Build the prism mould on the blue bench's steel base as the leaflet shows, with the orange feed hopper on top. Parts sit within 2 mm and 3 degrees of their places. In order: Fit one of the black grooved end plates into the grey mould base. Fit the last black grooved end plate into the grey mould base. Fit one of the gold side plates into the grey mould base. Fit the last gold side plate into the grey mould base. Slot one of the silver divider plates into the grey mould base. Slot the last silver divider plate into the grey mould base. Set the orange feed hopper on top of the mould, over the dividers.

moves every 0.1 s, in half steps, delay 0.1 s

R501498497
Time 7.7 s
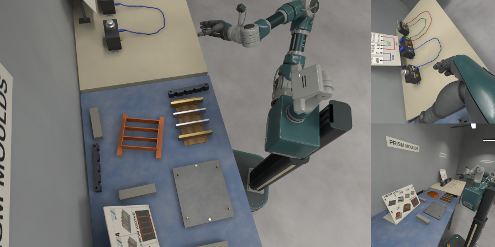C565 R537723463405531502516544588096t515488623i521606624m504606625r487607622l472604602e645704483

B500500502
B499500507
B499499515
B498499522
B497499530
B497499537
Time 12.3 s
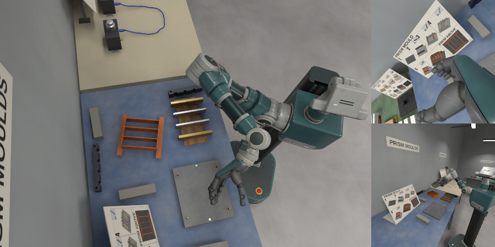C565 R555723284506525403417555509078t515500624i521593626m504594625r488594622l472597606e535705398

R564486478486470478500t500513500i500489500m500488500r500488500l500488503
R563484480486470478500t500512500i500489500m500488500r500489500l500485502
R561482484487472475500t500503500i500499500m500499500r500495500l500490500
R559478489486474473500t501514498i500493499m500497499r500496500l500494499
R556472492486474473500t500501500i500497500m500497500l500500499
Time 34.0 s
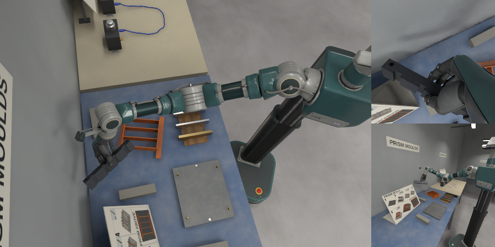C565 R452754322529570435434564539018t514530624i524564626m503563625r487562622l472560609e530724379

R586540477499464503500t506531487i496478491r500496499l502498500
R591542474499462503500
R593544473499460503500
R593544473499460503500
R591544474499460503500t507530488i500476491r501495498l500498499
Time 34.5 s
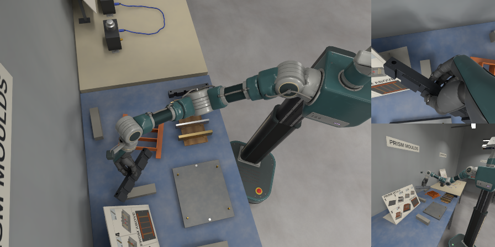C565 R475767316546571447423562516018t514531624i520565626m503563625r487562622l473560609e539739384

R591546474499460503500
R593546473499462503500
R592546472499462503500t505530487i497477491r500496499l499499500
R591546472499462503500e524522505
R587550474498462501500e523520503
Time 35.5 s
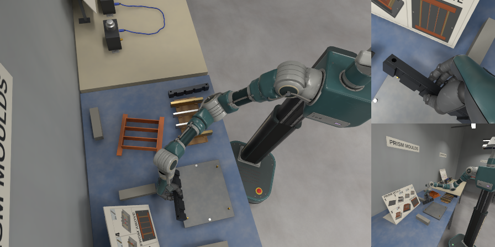C565 R518799303566573482426558465018t516531624i523565626m503563625r487562622l472559609e556755387

R501512502t504530487i497476490r501495498l501498499
hold
hold
hold
Rt503529488i502475490r501497499l499500500
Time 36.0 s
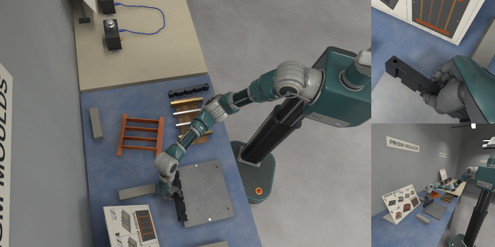C565 R519804303566573483427558465018t516531624i518565626m503563625r487561621l473558608e557756386

hold
R499490503
hold
R499492503
hold
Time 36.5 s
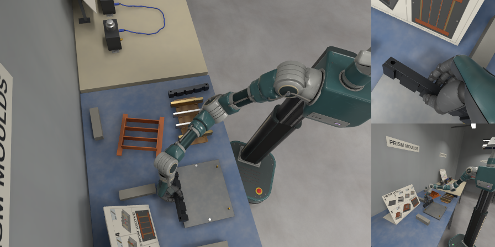C565 R518804303566573483427558465018t517531624i523564626m504563625r488562622l472559609e557756386

hold
hold
R501492502504500498500
R501492502507500497500t502530487i497476490l501499500
R502494499509500496500
R503494501510500498500
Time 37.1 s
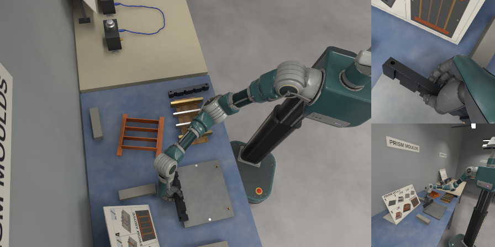C565 R518805303567573485428560467018t516531624i521564626m503563625r488562622l472560609e556755385

R503492501510500498500
R503494501511500495500
R505498502
R508502503504500498500
R513498505
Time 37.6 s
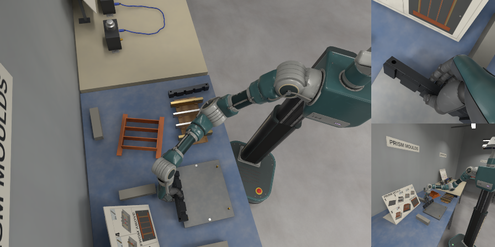C565 R519806303569572491429565471018t516531624i520565626m503563625r488562622l472559609e554754382

R513492505
R516492506501500502500
R513490505500500504500
R511490504498500510500
R511490504496500515500
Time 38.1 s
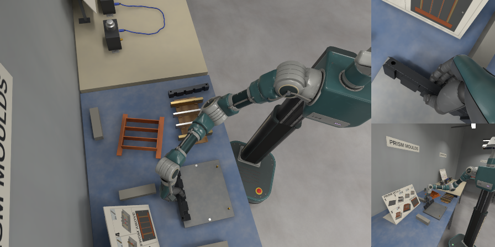C565 R521806304567574491428563471018t516531624i520565626m503563625r488562622l473559609e556755384

R511490504496500515500
R511492504497500512500
hold
hold
hold
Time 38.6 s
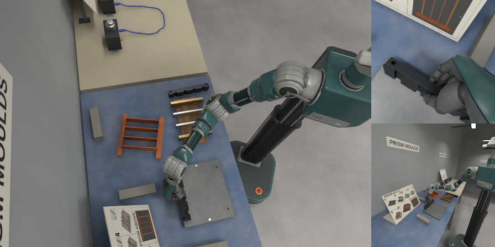C565 R522806304559580489421553469018t516531624i520565626m503563625r488562622l473559609e558757388

R506494504500502504500
R508492503498500510500
R511492504496500515500
R512492503496500520500t502529488m501487494r500497499l499499500
R515494504495500522500
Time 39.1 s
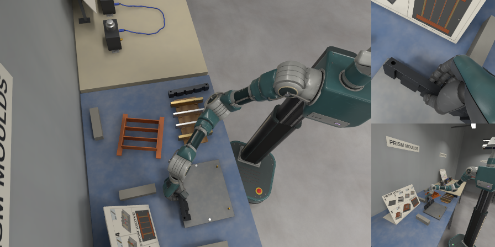C565 R523806304551585487417546468018t516531624i520564626m503563625r488562622l473559609e560757391

R515496504494500525500
R515496504494500525500
R515498504494500525500
R515502504494500525500l500498500
R515504504495500522500
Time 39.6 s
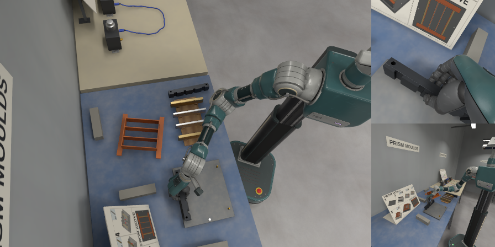C565 R525807304531593482409524466018t515530624i520564626m503563625r488562621l472559609e566760397

R512504503496500520500
R511502504497500517500
R510500502496500515500t502531487m501488495l501500500
R510506502496500511500t501524491i500482493m501491496r500498500
R507506501498500505500t500509498i500494498m500497499r500499500l499500500
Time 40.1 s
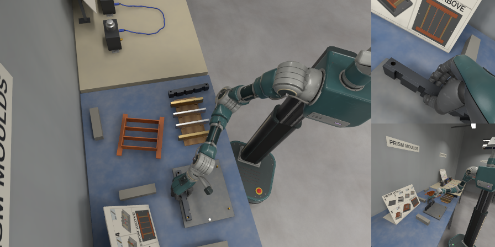C565 R526809305515597479406507466018t515530624i520563626m503562625r488561621l472558609e572762401

Rt500499500i500501500m500501500r500501500l499500500
Rt500499500i500501500m500501500r500502500l499501500
Rt500499500i500502500m500502500r500503500l500502500
Rt500498500i500502500m500502500r500503500l500503500
Rt500494500i500505500m500506500r500506500l500507500
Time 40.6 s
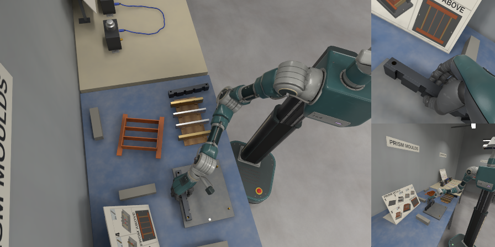C565 R526810304514597478406506465023t515528625i520567626m503565625r488564622l471560609e574763401

Rt500490500i500511500m500512500r500510500l500514500
Ri500508500m501509500r500510500
Ri501504500l501510500
Rt500499500
Ri500499500l501503500
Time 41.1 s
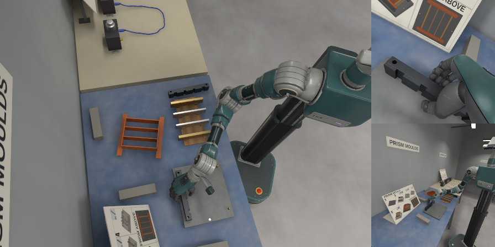C565 R527810304514597478406506465043t515518625i521576626m504576625r488576622l472576610e574763401

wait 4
R501500502
hold
hold
hold
R503478501
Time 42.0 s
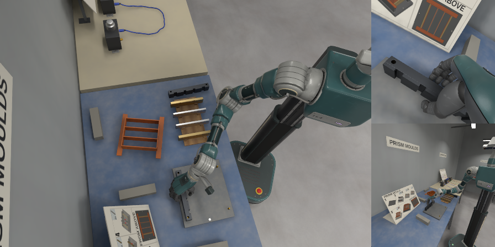C565 R526810305514597478406506466042t515518625i521575626m504576625r488576622l473578609e574763402

R503454501
R503434501
R503426501
R503434501e475488503
R503454501
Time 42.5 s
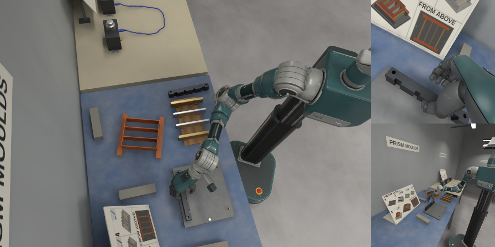C565 R526796305514597478406506466042t515518625i521575626m504576625r488576622l473578609e571761402

R503476501
hold
hold
hold
B500500496
B501500485
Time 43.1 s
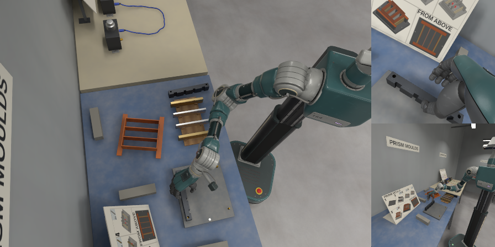C565 R526792305514597478406506466042t515518625i521575626m504576625r488576622l473578609e568760402

B501499468
B502498452
B502498440
B502498432
B502497429
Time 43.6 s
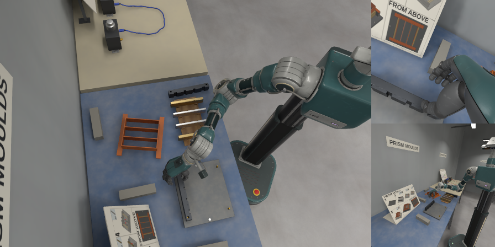C565 R516792321511597477403506478042t515518625i521575626m504576625r488576622l473578609e571760412

B503497431
B503498438
B502499448
B501499462
B501499478
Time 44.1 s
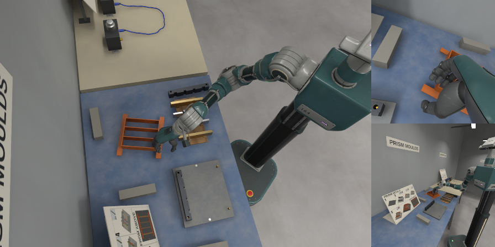C565 R504792354506597475400506502042t515518625i521575626m504576625r488576622l473578609e578760429

hold
hold
hold
hold
hold
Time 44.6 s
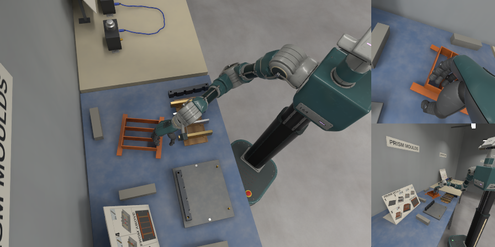C565 R503792359505597474400506505042t515518625i521575626m504576625r488576622l473578609e580760432

R507498516500490500500t500498500i500502500m500501500r500501500l500502500
R512500532498478501500r500502500
R517500547498470501500m500501500
R520498555498464501500
R524498557498462501500
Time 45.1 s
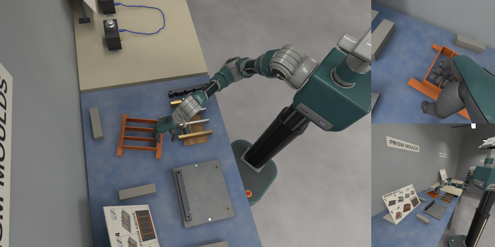C565 R505793365508596475400506492045t515517625i521577626m504577625r488578622l473580610e581756441

R524498557498462501500
R521500556497462499500
R521500556497462499500
R521500556498462501500
R521500556498462501500
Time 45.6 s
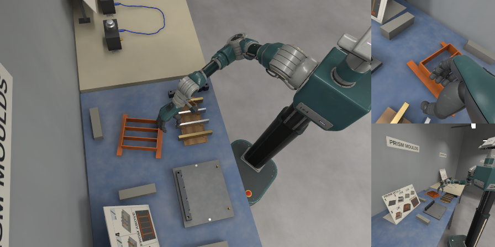C565 R510792381516596477409505458046t515516625i521577626m504577625r488578622l473580609e583740460

R520500555497462499500
R520500555497462499500
R520500555497462499500
R520498555497460499500
R520498555497460499500
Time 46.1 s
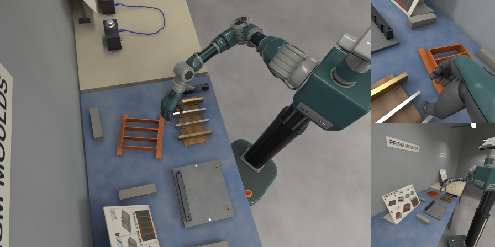C565 R515793396523596482429504429046t515516625i521577626m504577625r488578622l473580609e585726469

R520500555498462501500
R521500556498462501500e510516493
R521500556499460498500e505518491
R522500554499460498500
R520500555499460498500
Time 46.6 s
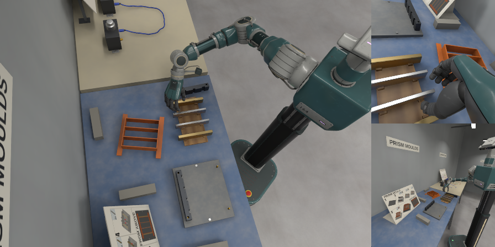C565 R521792412529595489458502409046t515516625i521577626m504577625r488578622l473580609e588728469

R520500555499462498500
R520502555501462497500
R520500555501462497500
R520498555499462498500e481494497
R520500555499462498500e486504493
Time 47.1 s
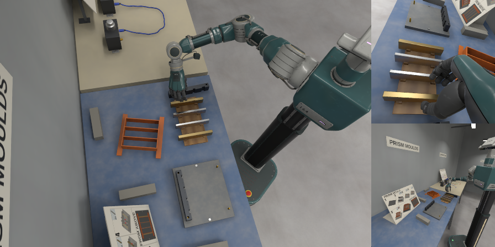C565 R526793427532595499493501400046t515516625i521577626m504577625r488578622l473580609e584725470

R522504554499462498500e482502495
R520520550499464498500
R517538543501470497500
R510548526502480499500
R504548509
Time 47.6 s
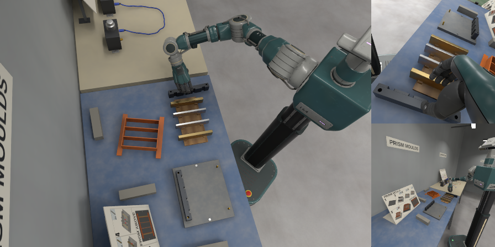C565 R531797442533594508525500403046t515516625i521577626m504577625r488578622l473580609e581725469

R502530499
R503510497
hold
hold
hold
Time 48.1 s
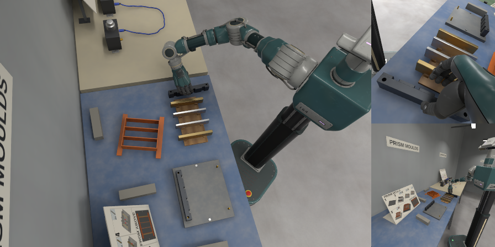C565 R532804443532594510529500404046t515516625i521577626m504577625r488578622l473580609e579727467

hold
R501500497
R500500496
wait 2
R501498497
hold
R503506501t500502500i500498500r500497500l500497500
R505522506t501509499i500495499m500498500
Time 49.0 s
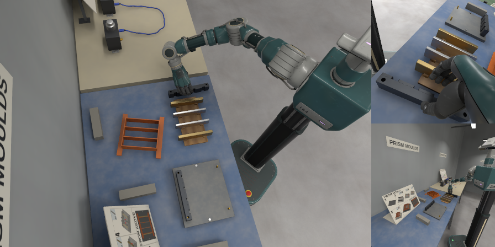C565 R532804443532594510528500404046t515516625i521577626m504577625r488578622l473580609e579727467

R508534507t500503500i500497500r500498500l500499500
R504538505501500497500t500506499i500496499r500499500l500499500
R503536501t500498500i501500500m500498500r500499500
R501534497t500498500
R501524497501500502500
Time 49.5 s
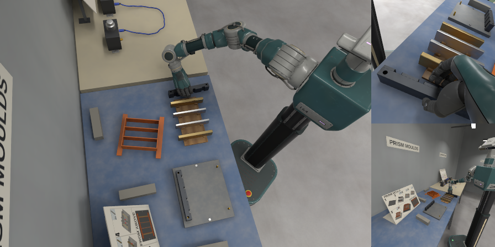C565 R532812444533594510529500404036t515523624i521572625m504575625r488575622l473577609e577731464

R501510497i500501500
hold
hold
Rt500504500i500496500m500495500r500495500l500496500
hold
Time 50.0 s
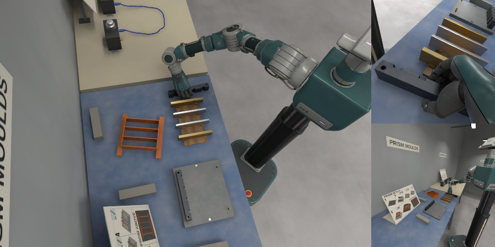C565 R532815444533594510529500404038t515520624i521574625m504573625r488574622l473576609e577733463

Rt500504500i500496500m500495500r500495500l500496500
Rt500504500i500496500m500495500r500495500l500496500
Ri500496500m500495500r500495500l500496500
Rt500504500i500496500m500495500r500495500l500495500
Rt500504500i500495500m500495500r500495500l500495500
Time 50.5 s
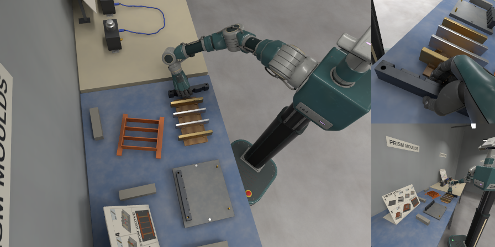C565 R532815444533594510529500404024t515526624i521567625m504565625r488565622l473569609e577733463

Rt500504500i500495500m500499500r500495500l500495500
Rt500499500i500495500r500495500l500494500
Rt500508498i499497499m500497499r500499499l500495500
Rt502521493i499491496m500493497r500497499
Rt503533487i499485494m500490496r500496498
R502498499505500502500t504535486i499484494m500490496l500497499
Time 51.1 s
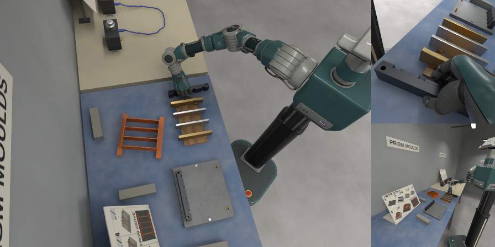C565 R532815444533594510529500404020t515528624i521563625m504563625r488561622l473562610e577733463

R500498500515500504500t504534486i499483494m501489496l500496499
R501496502525502506500l501496499
R500496504533502509500
R499496507536502512500t504534485
R499496507539500513500
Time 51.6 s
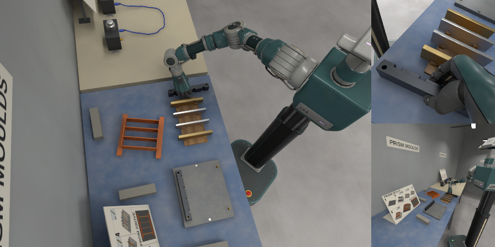C565 R532815445529593525529516406018t515529624i520562625m504563625r487559621l472561609e578730465

R499496507541500512500e490470511
R500498504541500512500
R500498504538500511500
R500498504536500512500
R500496504531500510500i500481493m500488495
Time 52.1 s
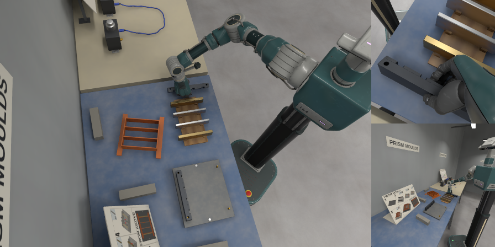C565 R531814448520581555525550417018t516530624i520564625m504563626r487559621l473560609e577723468

R501490502521500508500
R501484502511500504500
R501476497t502530487i501478492m501487494
R502474495
R502482495501500502500
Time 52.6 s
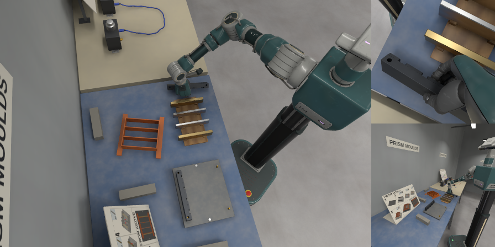C565 R531813450516572567522564426017t517533624i520566626m504564626r487559621l473560609e575721468

Rt500529487i499477491m500486494r500498500
R502486495
hold
R502488495
hold
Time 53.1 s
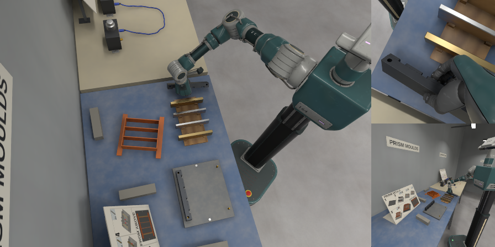C565 R531811449516572568522564427017t517532624i520566626m503564626r487559621l473560609e575720469

R500484496t499529487m502486493r500497499
R500472496
R502454495e515506504
R504436494e530520504
R508426479500506500500e527522501
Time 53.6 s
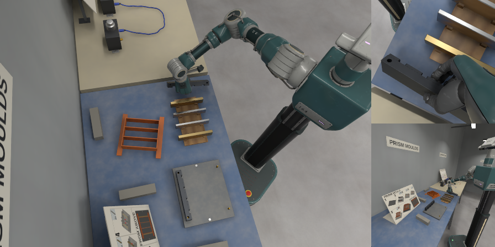C565 R531805449515572568522564426017t517532624i520566626m504564626r487559621l473560609e577719470

R514426452500514500500t498529487
R518440422499524498500
R522466402499530498500
R522486394499534498500
R526494392499534498500e471522476
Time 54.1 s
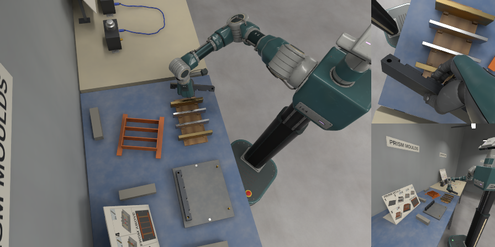C565 R535792432528573563508563423017t516532624i520566626m504564626r487559621l473560609e580724469

R525494395499534498500e471522474
R526496396497534499500e474526472
R525494395497534499500t497529487m500485493r501497499e480532470
R527492394497534499500e483536466
R528492396498534501500
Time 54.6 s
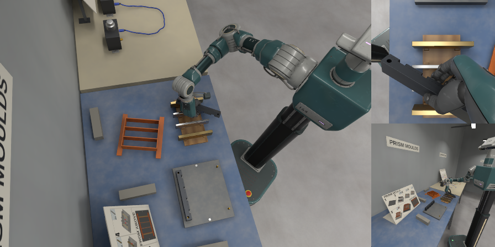C565 R542793404547573550485563423017t516532624i520566626m504564626r487559622l472560609e573731461

R528494396498536501500
R526492396496536500500
R526492396496534500500
R528492397498534501500
R528492397498534501500
